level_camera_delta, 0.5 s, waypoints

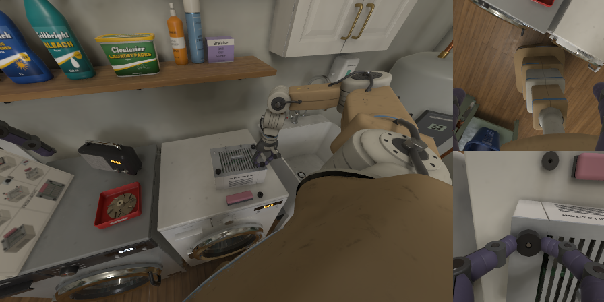R 165 522 454, 0 100 0, -97 0 -26, 20, tips 0 -19 145, 0 18 146. L -340 163 120, 0 100 0, 71 0 71, 126, tips 0 75 146, 0 -74 147. Base. Head -45 44. Camera 648, 0 70 72, 100 0 0

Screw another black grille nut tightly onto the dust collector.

R500500500499637501485t500512495i500483493 L500500500
